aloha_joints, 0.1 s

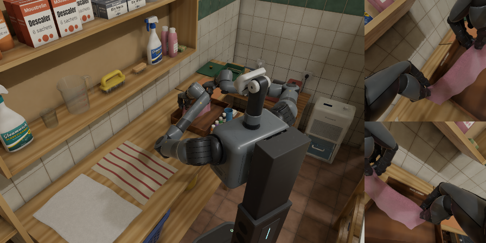R joints 51 69 -52 113 51 -60 50, 637 -197 1014, 7 3 -100, 98 19 8, 0, tips 15 36 124, 24 53 125, 6 53 125, -14 42 56. L joints 52 17 -48 98 14 -96 61, 616 -30 1011, 8 4 -100, -100 -1 -8, 0, tips 16 -38 124, 24 -55 126, 6 -54 125, -13 -48 121. Torso joints 664. Base. Camera -545 648 1969, 68 -38 -62, -49 -87 0
[0.909, 0.302, -0.836, 1.702, 0.253, -1.667, 1.068, 0.00, 0.016, -0.038, 0.124, 0.024, -0.055, 0.126, 0.006, -0.054, 0.125, -0.013, -0.048, 0.121, 0.892, 1.213, -0.910, 1.980, 0.899, -1.043, 0.875, 0.00, 0.015, 0.036, 0.124, 0.024, 0.053, 0.125, 0.006, 0.053, 0.125, -0.014, 0.042, 0.056, 0.664, 0.000, 0.000, 0.000]

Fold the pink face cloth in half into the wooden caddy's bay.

[0.989, 0.216, -0.900, 1.527, 0.140, -1.646, 1.196, 0.00, 0.019, -0.062, 0.115, 0.023, -0.039, 0.119, 0.006, -0.046, 0.121, -0.012, -0.049, 0.121, 0.903, 1.171, -0.905, 1.803, 0.969, -0.852, 0.633, 0.00, 0.019, 0.061, 0.114, 0.023, 0.039, 0.120, 0.006, 0.043, 0.119, -0.013, 0.042, 0.057, 0.664, 0.000, 0.000, 0.000]
